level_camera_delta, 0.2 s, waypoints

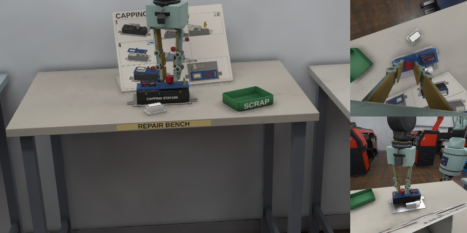R -40 598 1887, 0 100 0, -92 0 38, 37. Camera 702, -1 37 93, 100 4 0

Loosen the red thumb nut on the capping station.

R500500500500536500463
